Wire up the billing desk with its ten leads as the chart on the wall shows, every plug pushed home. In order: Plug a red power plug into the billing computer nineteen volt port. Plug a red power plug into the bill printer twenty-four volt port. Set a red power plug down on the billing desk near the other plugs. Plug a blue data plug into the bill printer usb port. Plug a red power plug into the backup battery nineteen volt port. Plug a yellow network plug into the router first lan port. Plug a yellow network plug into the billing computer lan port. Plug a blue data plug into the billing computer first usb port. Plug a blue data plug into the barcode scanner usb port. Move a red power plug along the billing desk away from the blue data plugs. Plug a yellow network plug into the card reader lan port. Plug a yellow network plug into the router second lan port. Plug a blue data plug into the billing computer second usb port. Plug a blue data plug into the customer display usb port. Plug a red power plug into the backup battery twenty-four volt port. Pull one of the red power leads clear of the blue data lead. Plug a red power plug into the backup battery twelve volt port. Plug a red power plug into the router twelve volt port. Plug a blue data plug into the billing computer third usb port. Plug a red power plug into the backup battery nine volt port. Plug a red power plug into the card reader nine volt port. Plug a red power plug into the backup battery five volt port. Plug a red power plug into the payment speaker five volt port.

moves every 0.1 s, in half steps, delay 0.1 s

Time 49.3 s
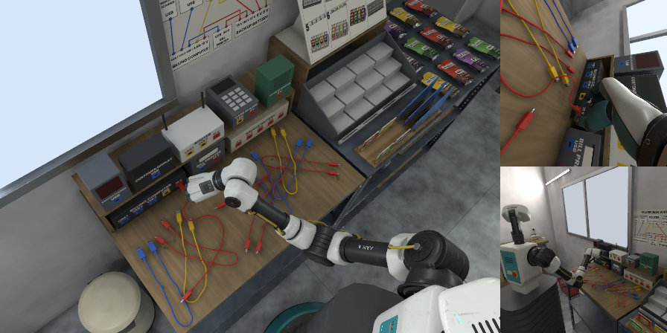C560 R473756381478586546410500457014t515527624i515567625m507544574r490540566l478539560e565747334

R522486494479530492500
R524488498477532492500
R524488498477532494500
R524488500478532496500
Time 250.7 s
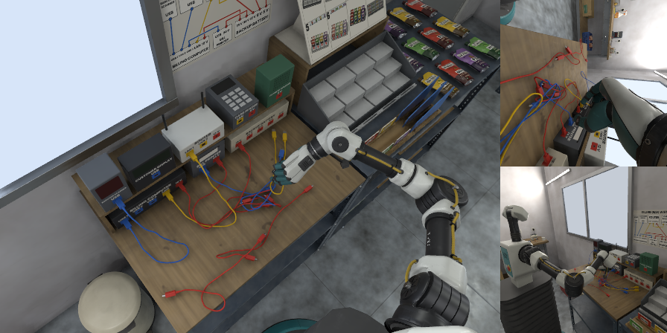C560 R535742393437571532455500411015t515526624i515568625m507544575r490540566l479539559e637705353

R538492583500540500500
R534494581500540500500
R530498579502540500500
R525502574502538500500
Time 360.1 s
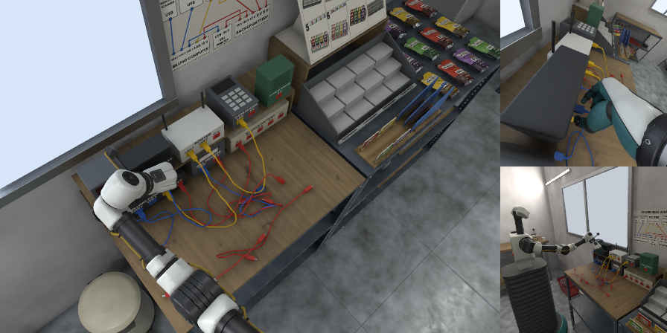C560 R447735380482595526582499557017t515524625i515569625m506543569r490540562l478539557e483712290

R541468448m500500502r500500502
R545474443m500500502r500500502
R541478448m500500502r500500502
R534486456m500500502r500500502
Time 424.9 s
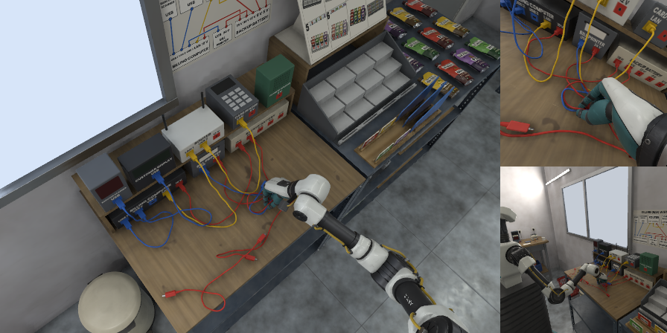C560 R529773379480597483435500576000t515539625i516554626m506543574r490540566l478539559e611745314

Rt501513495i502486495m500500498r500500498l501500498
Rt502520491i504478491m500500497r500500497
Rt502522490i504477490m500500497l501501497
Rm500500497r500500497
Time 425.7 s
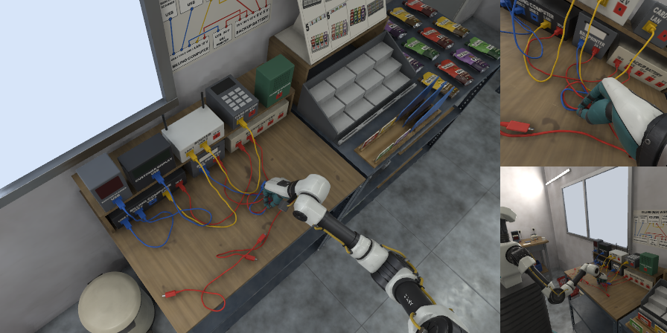C560 R529773379480597483435500576000t516541625i517552626m506544568r490540561l479540555e611745314

R504482502504498498500m500500497r500501497l500501498
R506472499506498497500m500500497l500501498
R506464495508496497500m500500497l500501498
R507458493508494497500m500501498r499501499
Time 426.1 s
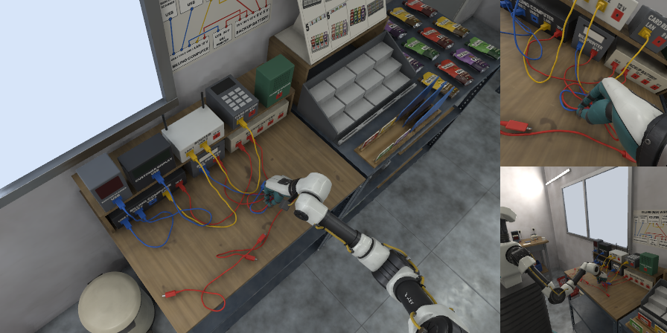C560 R530770379482597486435499576000t516541625i517552626m506544565r490541558l479541552e612744315

R509454491508492495500l500501499
R511456491510492495500m500501499r500501499
R515456492509494493500r500501499
R519458492509494491500
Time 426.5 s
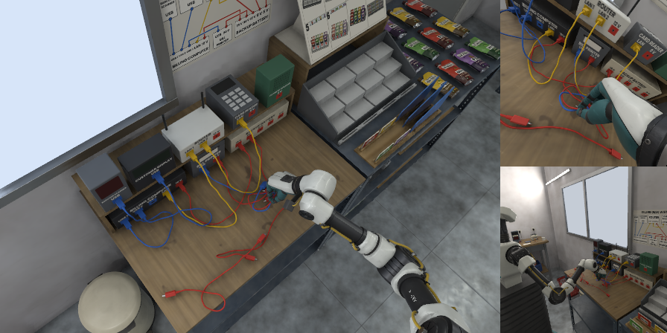C560 R533761378486599492430496572000t516541625i517552626m506545563r490542556l478542551e616741318

R521458492509494489500r500501499
R523462490507494487500
R523464490505496485500
R521466492501498486500
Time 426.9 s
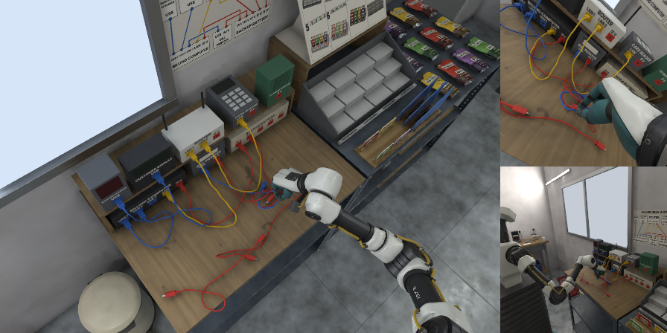C560 R537754377494600496428498569000t516541625i517552626m506545563r490543556l478542551e619738320

R517468492499498486500
R518470494497500486500
R514476495497500488500
R510482495497500492500
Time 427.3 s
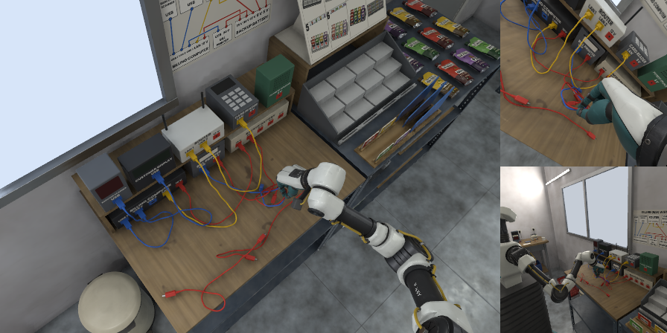C560 R541749377503600495428505569000t516541625i517552626m506545563r490543556l478542551e619735323

R506488495500500496500
R504490498
R504492498500500498500
R502494498
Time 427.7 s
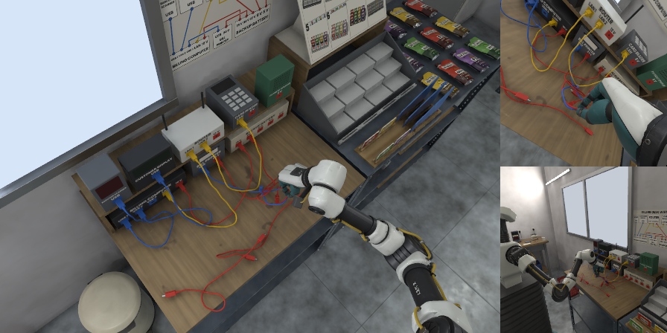C560 R543747376506600495428508569000t516541625i517552626m506545563r490543556l478542551e618733324

hold
hold
hold
hold
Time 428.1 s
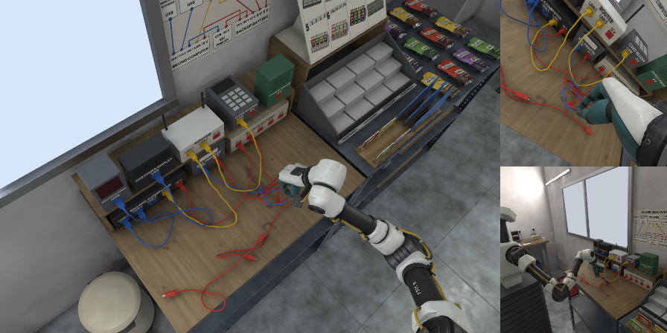C560 R543747376506600494428508568000t516541625i517552626m506545563r490543556l478542551e618733324

hold
hold
R502498498498502498500
R506498499495504494500
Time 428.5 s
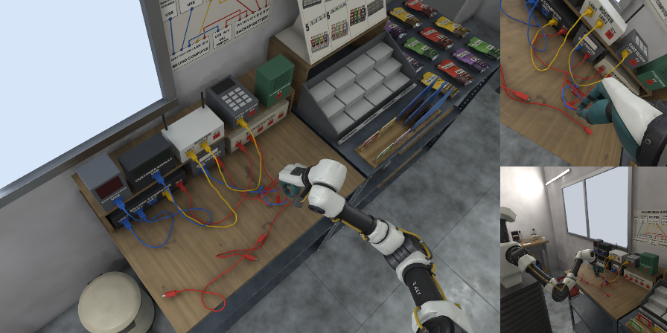C560 R543747376507600494428509569000t516541625i517552626m506545563r490543556l478542551e618734324

R508494499495502494500
R508490495493500495500
R507488493493500493500
R507488493493500493500
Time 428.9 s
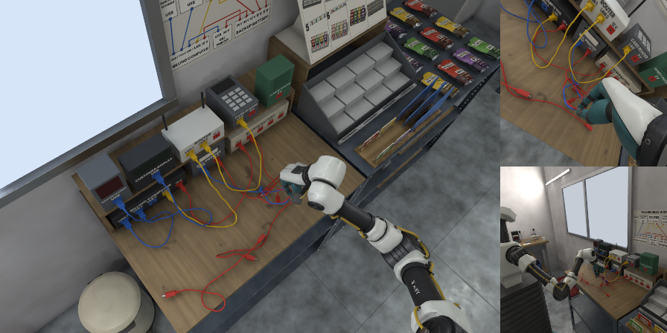C560 R544747376510599490429514569000t516541625i517552626m506545563r490543556l478542551e616733325

R507488493493500495500
R509488493493498495500
R507488493493498495500
R507488493494496497500
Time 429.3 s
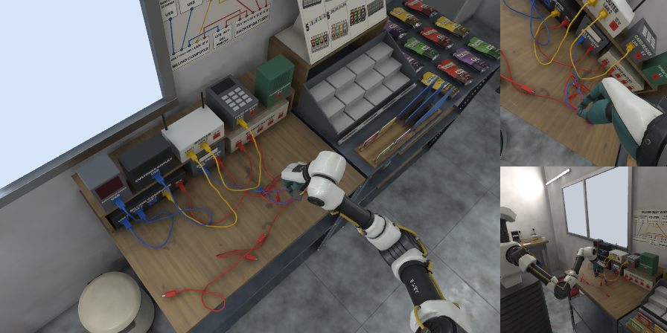C560 R546745375515598485429522567000t516541624i517552626m506545563r490543556l478542551e614732327

R507488493494496497500
R509488493494494497500
R507488493492494499500
R507486493492494499500
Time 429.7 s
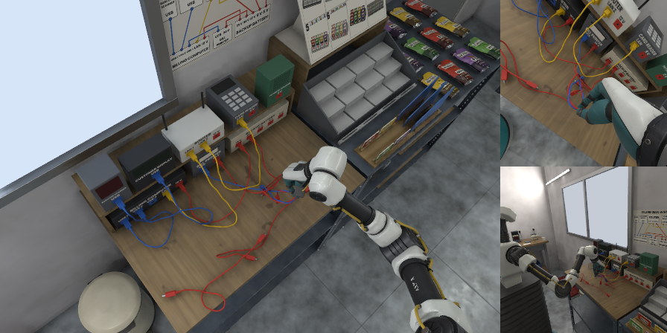C560 R548743374518596480427526563000t516542624i517552626m506545563r490543556l478542551e615729329

R507486493492494499500
R509488493492494501500
R509488493492494501500
R511488493492494501500
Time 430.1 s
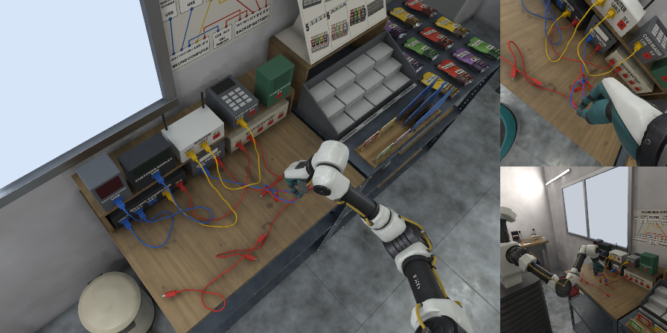C560 R549742373518595476425530559000t516542624i517552626m506545563r490543556l478542551e617726330

R509488493492494501500
R498500498504502500500
hold
R498500496
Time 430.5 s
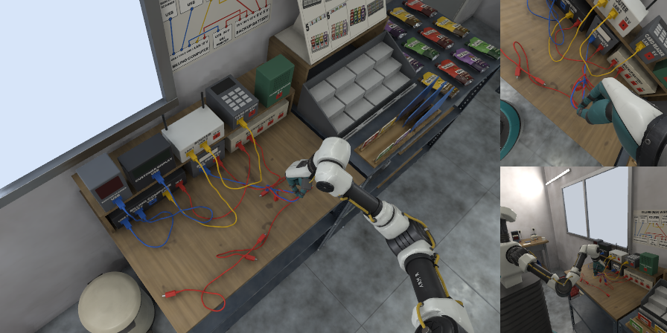C560 R549741373518595475424530558000t516542624i517552626m506545563r490543556l478542551e618725331

hold
hold
hold
hold
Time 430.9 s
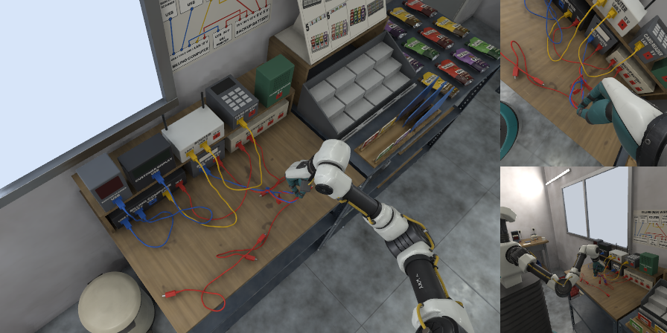C560 R549742373518595476425530559000t516542624i517552626m506545563r490543556l478542551e617726330

hold
R498504496
R496512496
R496522496
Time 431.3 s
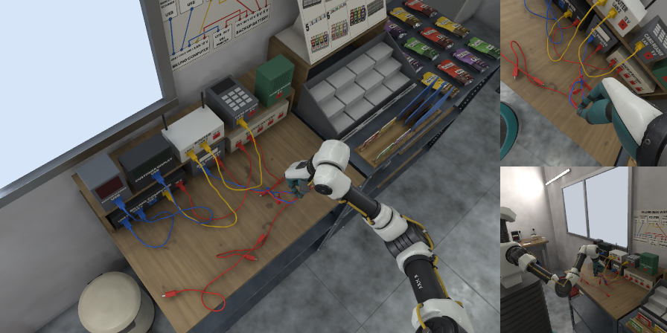C560 R549743373519595476425530559000t516542624i517552626m506545563r490543556l478542551e617727330

R494526497
R489532491
R485534487
R482532484
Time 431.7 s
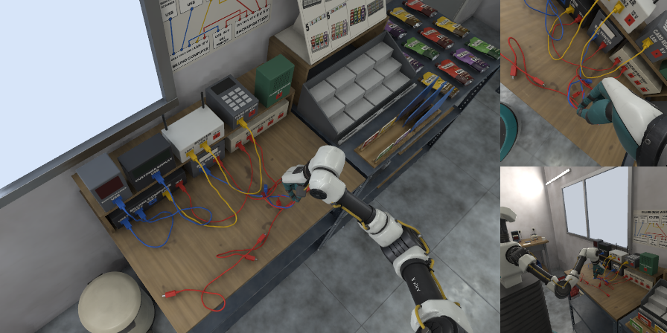C560 R547750372518595476425530559000t516542624i517552626m506545563r490543556l478542551e614732327

R480530484
R480530482
R480530480
R478528480
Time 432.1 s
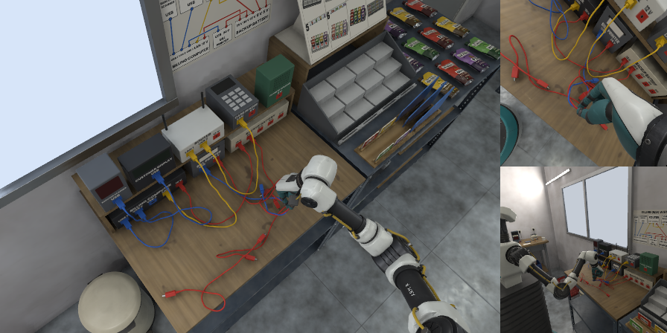C560 R543757369518595476425530559000t516542624i517552626m506545563r490543556l478542551e609738322

R478528480
R478528480
R478528480
R478528480
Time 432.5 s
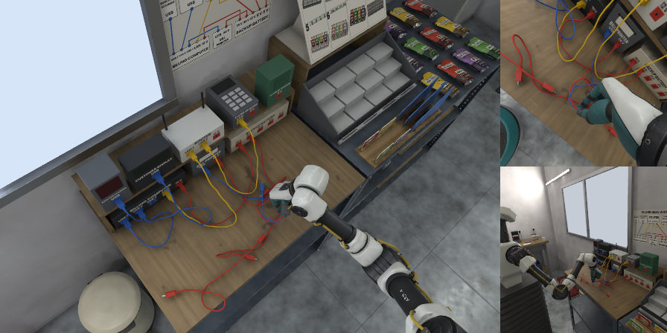C560 R538763365519595476425530559000t516542624i517552626m506545563r490543556l478542551e603744317

R478526482500500500500
R480522484
R483516486
R489512487
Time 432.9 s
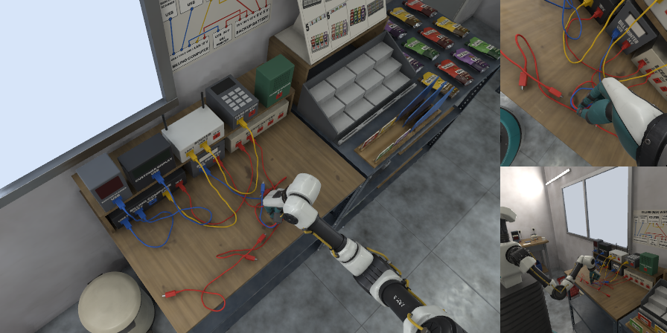C560 R534769362519595476425530559000t516542624i517552626m506545563r490543556l478542551e598748312

R491508491
R495504494
R495500494
hold
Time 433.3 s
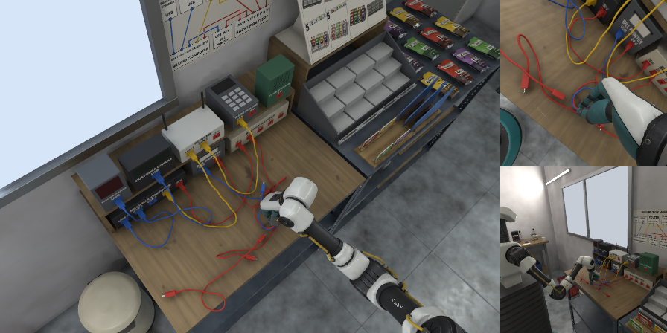C560 R533770361519595476425530559000t516542624i517552626m506545563r490543556l478542551e597749310

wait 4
Rt501517493i503482492m500500501r500500501
Rt500505497i500494497m500499505r500500503l501499503
Rt500491500i499508500m500498508r500498508l501498507
Rt500486500i499513500m500500506r500498505l500498505
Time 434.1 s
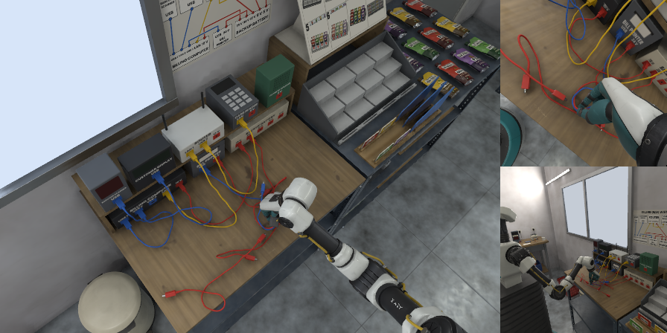C560 R533770361519595476425530559000t515542624i516552625m506544565r490542558l479541553e597749310

Rt500485501i498515500m500501505r500499503
Rt500491500i499510500m500501503r500500502l500500502
Rt500497500i500503500
Rt500501500i500499500m500500502r500500502
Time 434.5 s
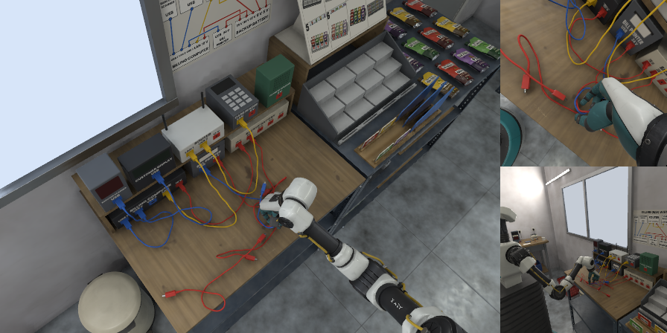C560 R533770361519595476425530559014t515527624i515567625m507544572r490541563l478540558e597749310

Rr500500502l500500501
hold
R500492498m500499501
R500482498l501499501
R502468498
